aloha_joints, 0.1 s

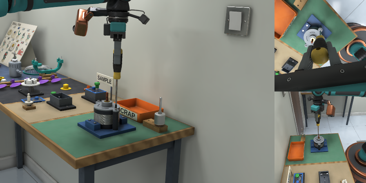R joints 14 1 83 -1 95 -139, 648 -154 254, 0 -1 -100, -82 -58 1, 31. Camera -278 -803 442, 83 51 -25, 53 -85 4
[0.245, 0.014, 1.456, -0.010, 1.663, -2.434, 0.28]

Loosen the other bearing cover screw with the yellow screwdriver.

[0.248, 0.012, 1.455, -0.002, 1.657, -2.392, 0.20]
